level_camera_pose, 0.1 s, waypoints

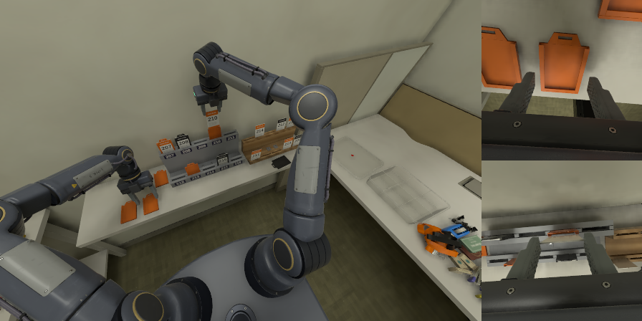R -119 384 573, -14 94 32, 92 0 40, 53. L -405 645 306, 12 95 -28, 91 0 41, 65. Base. Camera 684, 0 78 63, 100 0 0
R470596393486594532592500540053 L399661327512595472591500541065 B500500500

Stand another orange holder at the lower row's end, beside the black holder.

R470599394486594532592500540047 L399665327
